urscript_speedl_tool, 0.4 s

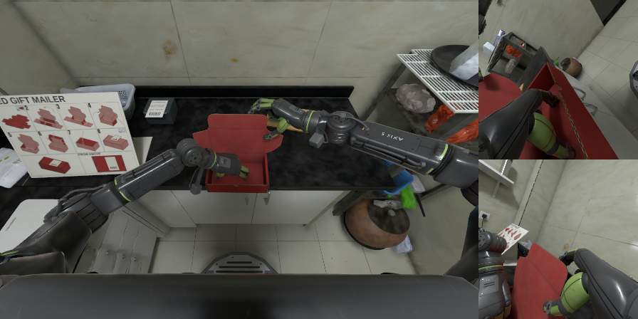R 65 406 419, -67 72 18, -52 -63 58, 74, tips 14 2 124, 23 91 125, 6 91 126, -9 40 66, -21 39 59. L -31 602 342, 2 97 24, -100 2 2, 89, tips 15 5 124, 24 -99 126, 7 -98 125, -10 -40 66, -21 -39 59. Base. Head 0 55. Camera 1412, 0 82 57, 100 0 0

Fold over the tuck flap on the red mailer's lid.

speedl(in_tool([0.002, -0.003, 0.006, 0.00, 0.00, 0.00]), a=5) # right
rq_move(59) # right
set_thumb([0.000, 0.000, 0.000]) # right
set_index([0.000, 0.000, 0.000]) # right
set_middle([0.000, 0.000, 0.000]) # right
set_ring([0.000, 0.000, 0.000]) # right
set_little([0.000, 0.000, 0.000]) # right
speedl(in_tool([0.008, 0.000, 0.026, 0.00, 0.00, 0.00]), a=5) # left
rq_move(20) # left
set_thumb([0.000, 0.000, 0.000]) # left
set_index([0.000, 0.000, 0.000]) # left
set_middle([0.000, 0.000, 0.000]) # left
set_ring([0.000, 0.000, 0.000]) # left
set_little([0.000, 0.000, 0.000]) # left
set_base([0.000, 0.000, 0.000])
set_head([0.00, 0.00])
